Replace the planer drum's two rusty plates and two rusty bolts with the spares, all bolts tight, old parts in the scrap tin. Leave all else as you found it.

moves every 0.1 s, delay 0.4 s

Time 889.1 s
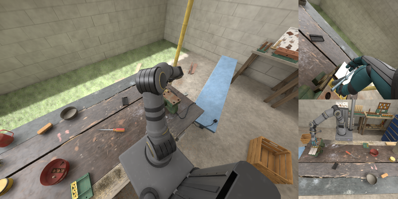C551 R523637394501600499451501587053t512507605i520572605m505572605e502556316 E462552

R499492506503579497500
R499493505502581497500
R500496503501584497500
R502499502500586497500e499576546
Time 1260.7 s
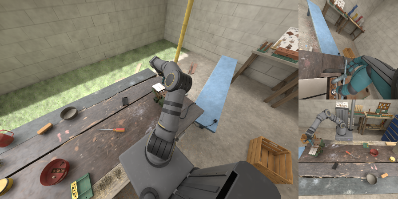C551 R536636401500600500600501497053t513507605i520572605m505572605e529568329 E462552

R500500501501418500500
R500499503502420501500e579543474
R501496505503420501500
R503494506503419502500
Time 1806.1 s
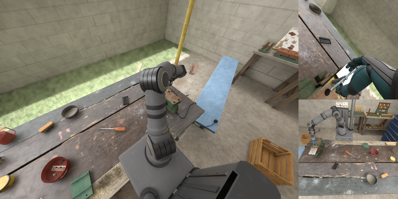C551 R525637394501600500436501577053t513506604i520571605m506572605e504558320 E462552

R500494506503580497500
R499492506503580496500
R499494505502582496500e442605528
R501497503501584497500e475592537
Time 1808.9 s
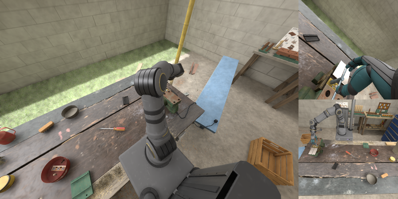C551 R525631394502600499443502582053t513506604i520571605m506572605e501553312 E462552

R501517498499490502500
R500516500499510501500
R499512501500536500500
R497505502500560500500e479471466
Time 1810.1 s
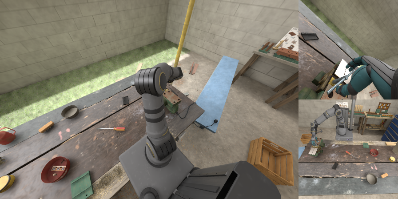C551 R525637394500600499465501594053t513506604i520571605m506572605e501554314 E462552

R499492506503581497500
R500495504502584497500e460600534
R501499502500586497500e491582542
R503501500499587497500
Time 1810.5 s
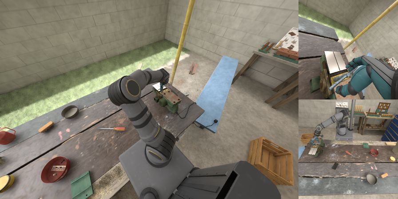C551 R525638394498600497548504588053t513506604i520571605m506572605e479561309 E462552

R503502499499587497500
R504501498498580498500e552523553
R503501497498557498500
R503500497
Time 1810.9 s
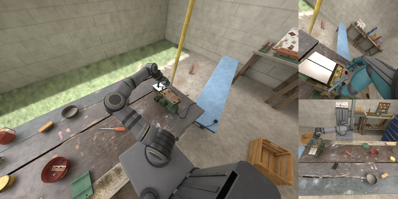C551 R525636395497600501598502521053t513506604i520571605m506572605e462590317 E462552

hold
R500499499499505500500
hold
hold
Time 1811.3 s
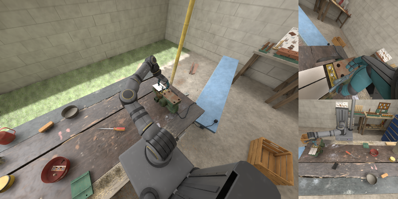C551 R526637395500600501585500447053t513506604i520571605m506572605e473599332 E462552

R501500500
hold
hold
R501500500
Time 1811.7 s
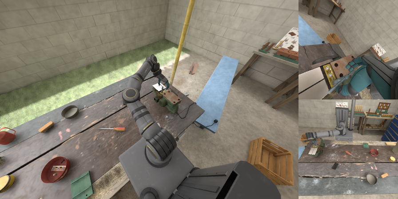C551 R526637395500600500581500441053t513506604i520571605m506572605e477600335 E462552

hold
R501500500
hold
hold
R499499501501475500500
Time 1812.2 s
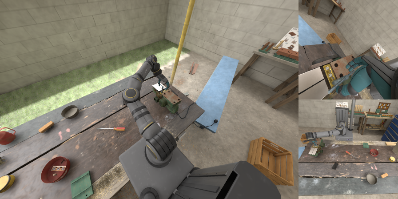C551 R526637395500600500581500441053t513506604i520571605m506572605e477600335 E462552

R498497501501450500500e460493467
R497494501500429500500
R497491499500419499500
R498489499500416499500e471452445
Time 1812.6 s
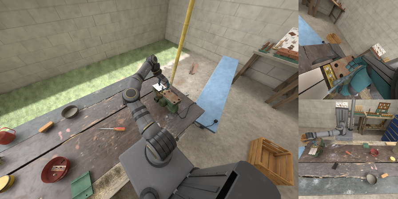C551 R527637395500600500581500441053t513506604i520571605m506572605e477600335 E462552

R498489498500414498500e493432449
R499489497501415498500e522412455
R500491496501417498500
R501495495501419498500
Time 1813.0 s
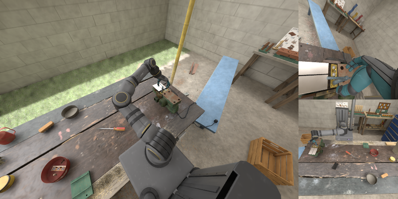C551 R526636395498600500600502495053t513506604i520571605m506572605e465596324 E462552

R501498496501419499500
R500497498502417499500e600448495
R499493499503415500500
R499491500504414500500
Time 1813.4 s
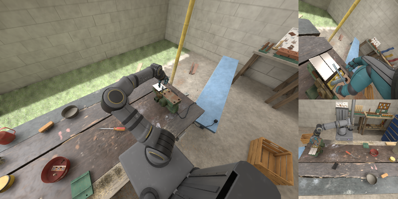C551 R525633395498600499566502575053t513506604i520571605m506572605e468572310 E462552

R500493500503414501500e535520546
R502496500502413502500e529532555
R503499499500415502500e528540558
R503504498499433503500
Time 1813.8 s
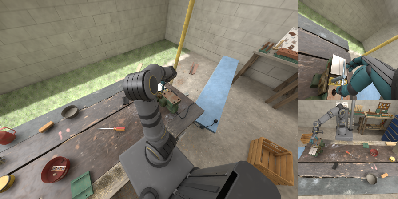C551 R525633393500600497488503599053t513506604i520571605m506572605e496552308 E462552

R503510497499458503500
R502515497499480502500
R501517498500494501500
R499515500500518500500
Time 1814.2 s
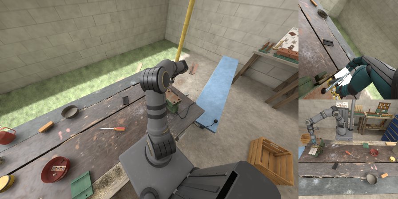C551 R525631394503600501415502553053t513506604i520571605m506572605e506559321 E462552

R498509501500544500500
R497504501500566500500e477468461
R497501501500579500500e473465451
R498500501500584501500
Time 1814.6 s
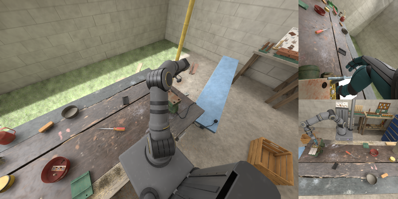C551 R526635393500600500402500519053t513506604i520571605m506572605e510565329 E462552

R499500501500586501500e469477451
R500501500500585501500
R501502501500584500500e427518480
R501499503502582499500
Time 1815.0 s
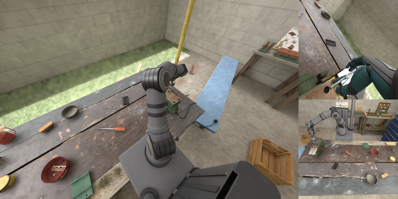C551 R525637394501600500425501566053t513506604i520571605m506572605e505558321 E462552

R500495505503580497500
R499492507504580496500
R499493505503582496500
R501496504501584497500e469595535
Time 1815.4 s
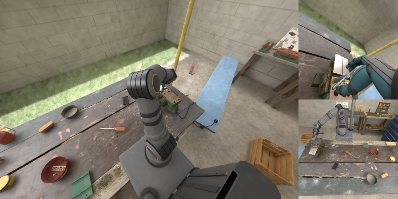C551 R525638393499600497504503600053t513506604i520571605m506572605e493554309 E462552

R502499502500586497500e501575546
R503501500499587498500
R504502498499587498500
R504501497498574498500
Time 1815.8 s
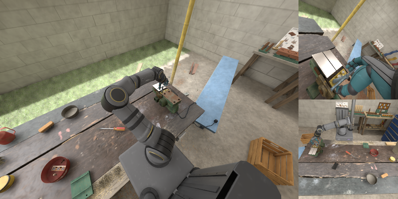C551 R526637395498600499577502564053t513506604i520571605m506572605e465578312 E462552

R503500497498550498500
R501499498498513499500e511506510
R499498499499473500500
R498496500500443500500
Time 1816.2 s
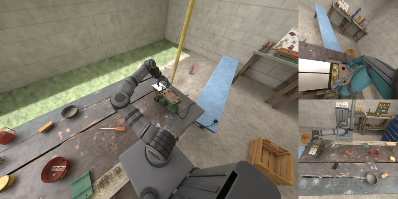C551 R526637395498600501598502481053t513506604i520571605m506572605e467597326 E462552

R497493500500425500500e453478448
R498490499500418499500e463462445
R498489498500415498500e481443447
R499488497500415498500e507421452
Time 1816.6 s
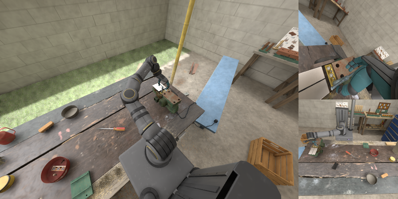C551 R526637395500600500587500451053t513506604i520571605m506572605e474599332 E462552

R499490496501416497500
R500493496501417498500
R501497496501418498500
R501498497501418499500e606433488
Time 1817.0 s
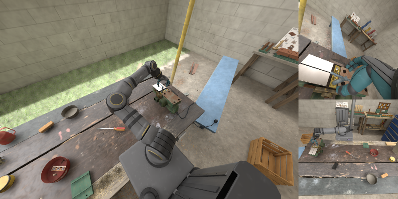C551 R526635395498600500596502528053t513506604i520571605m506572605e462590318 E462552

R500495498502417499500
R500492500504415500500
R500492501504414501500e542512540
R501494500503413502500e532526552
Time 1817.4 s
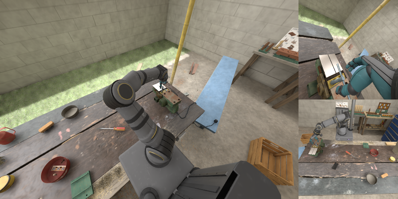C551 R525633394499600498540503592053t513506604i520571605m506572605e479560307 E462552

R502497499501413502500e529537558
R503501498500422502500
R503507497499446502500
R503512497499470502500
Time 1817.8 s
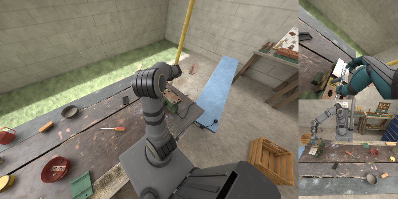C551 R525632393502600498456502590053t513506604i520571605m506572605e501553311 E462552

R501516498
R500517499
hold
R500507500
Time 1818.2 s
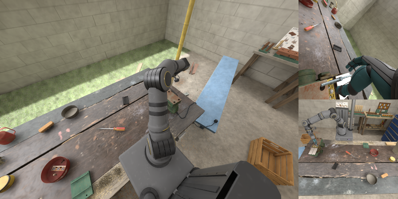C551 R526632393502600501404501529053t513506604i520571605m506572605e509563326 E462552

hold
hold
hold
hold
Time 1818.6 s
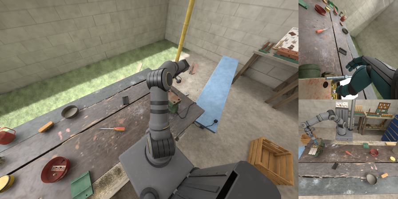C551 R526636393500600501402500519053t513506604i520571605m506572605e510566329 E462552

hold
R499500500
hold
R498499500
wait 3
R499500501500524500500
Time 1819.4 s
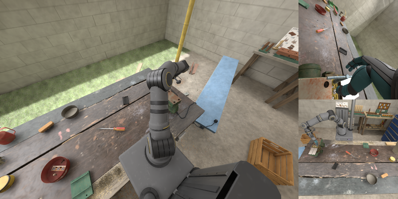C551 R526637393500600500402500519053t513506604i520571605m506572605e510566329 E462552

R498500502500549500500e482475472
R498499502500571500500
R498499501500581500500
R499500501500585501500
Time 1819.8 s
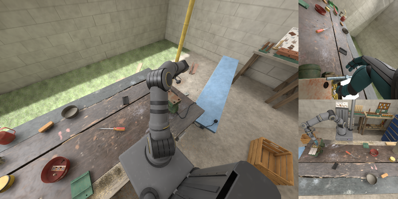C551 R525637393500600500402500519053t513506604i520571605m506572605e510566329 E462552

R499501500500586501500e467478453
R500502500500585500500
R500501501501583499500e420524484
R501498504502581498500
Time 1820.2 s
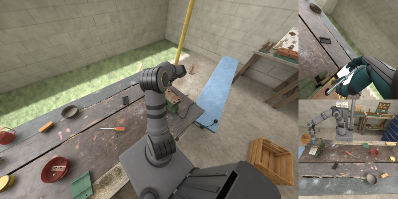C551 R525637394501600500436501577053t513506604i520571605m506572605e504558320 E462552

R500494506504580497500
R499491507504580497500
R499493505503582497500
R501497503501584497500e477592539
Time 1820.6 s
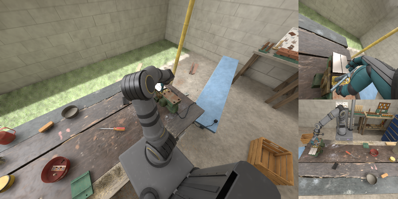C551 R525639393499600496519504598053t513506604i520571605m506572605e491554309 E462552

R503500501500586497500
R504502499499587497500
R504502498499587498500
R504501497498570498500
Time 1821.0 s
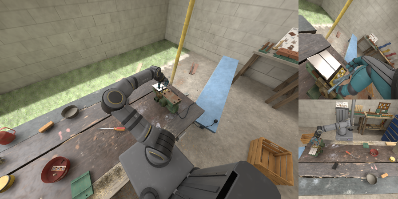C551 R525637395497600500585502552053t513506604i520571605m506572605e464580313 E462552

R503500497498545498500e536509531
R502500498498522499500
hold
hold
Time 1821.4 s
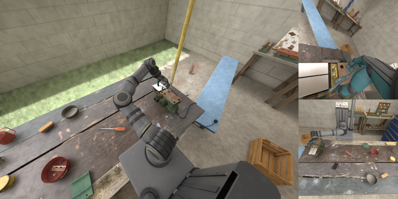C551 R526637395499600502594502466053t513506604i520571605m506572605e468598327 E462552

hold
R499499501500475501500
R498497501500450501500e461492467
R497494501500429500500
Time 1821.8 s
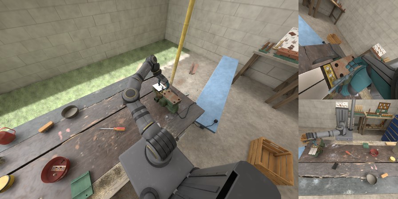C551 R526637395501600500581499442053t513506604i520571605m506572605e476600334 E462552

R497490499500419499500e455471445
R498488498500415498500e470453445
R498488497501414498500e492432448
R499489497501415498500
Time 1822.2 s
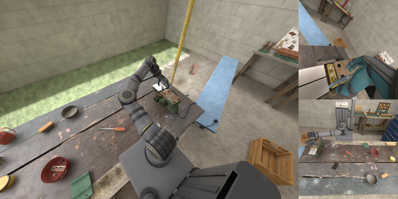C551 R526637395499600500594501465053t513506604i520571605m506572605e472599331 E462552

R500491496501417498500
R501495496501419498500
R501498496501419499500e608418481
R500497497502418499500e600448496
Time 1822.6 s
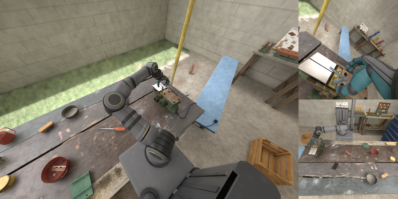C551 R525634395498600500587502549053t513506604i520571605m506572605e462587316 E462552

R499494499503416500500
R500492500504414500500
R501493501503413501500
R502496500502413502500e530532555
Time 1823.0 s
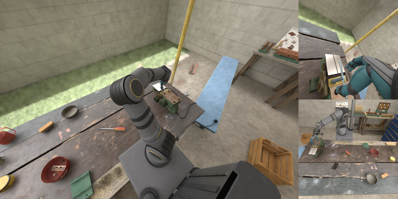C551 R525634394499600497520503598053t513506604i520571605m506572605e483558307 E462552

R503499499500415502500e528541557
R503505497499434502500
R502510497499458502500
R502515497
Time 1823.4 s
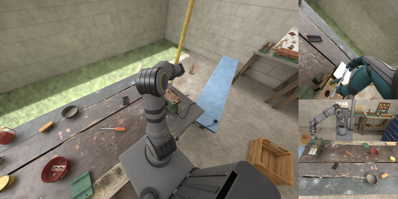C551 R525632394502600499437502578053t513506604i520571605m506572605e502554313 E462552

R501518498
R500515499
hold
hold
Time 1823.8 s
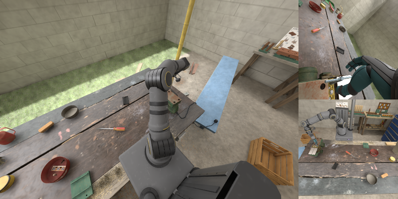C551 R525633393501600501403501523053t513506604i520571605m506572605e509563327 E462552

hold
hold
R499500500500516500500
R499500501500533500500
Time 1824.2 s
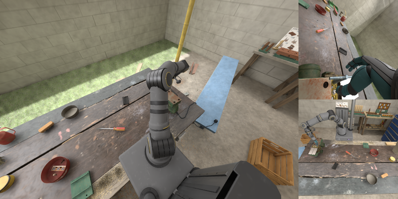C551 R526637393500600501402500519053t513506604i520571605m506572605e510566329 E462552

R498500501500547500500e483475473
R498500500500554500500
R498500501500556500500
R499499501500557500500
R500499501500557500500
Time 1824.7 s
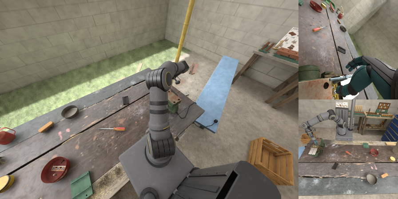C551 R525637393500600500405500530053t513506604i520571605m506572605e509564327 E462552

R500499501501557500500e480485466
R500500501501557500500
R499501501500557500500
R499500502500557500500e448512488
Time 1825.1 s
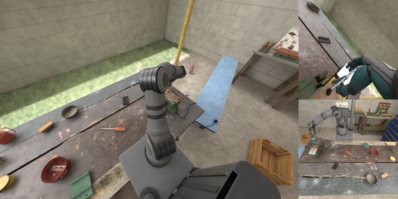C551 R525637394501600500436501577053t513506604i520571605m506572605e503556318 E462552

R500499503501557500500
R500497504502557499500
R500496504502557498500
R499496504501557498500e425581513
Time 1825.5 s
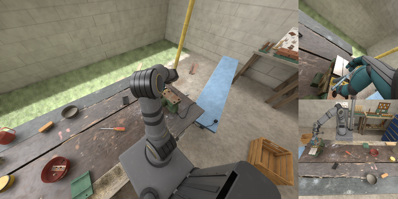C551 R525637394500600499490501600053t513506604i520571605m506572605e497552309 E462552

R500497504501557498500e443584518
R500498503501557498500e464577522
R501500501501558499500
R502500501500558499500
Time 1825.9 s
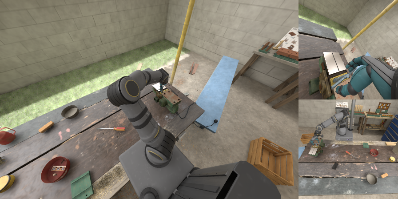C551 R525638394498600499548502588053t513506604i520571605m506572605e476563309 E462552

R502501500500558499500e511543535
R503501500500558499500
R503501500500558499500
R503501499500557500500
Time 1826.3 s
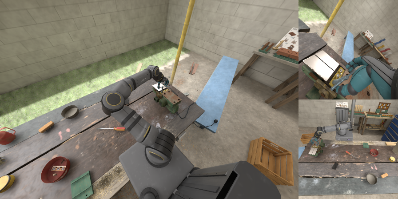C551 R525637395499600500588501547053t513506604i520571605m506572605e461586314 E462552

R503500499500555500500
R502499498500541500500
hold
hold
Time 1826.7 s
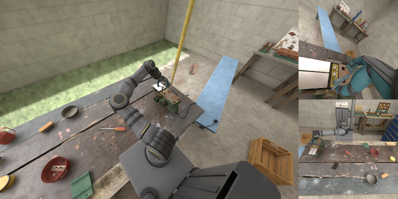C551 R526637395500600500599500488053t513506604i520571605m506572605e466598325 E462552

hold
hold
hold
R499499501500475500500e479500485
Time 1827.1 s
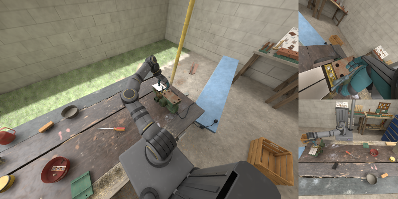C551 R526637394501600500583500444053t513506604i520571605m506572605e475599334 E462552

R499498502500450500500
R497495501500429500500e451486452
R497491500500419499500e456473446
R498489498500415498500
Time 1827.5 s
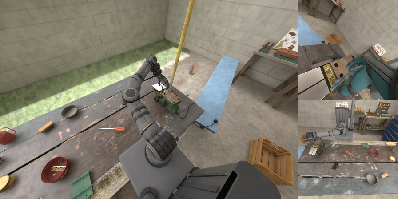C551 R526637394500600500581500441053t513506604i520571605m506572605e476599334 E462552

R499488498500414498500
R499489496501415498500
R500491496501417498500e557397462
R501496495501419498500e590400470
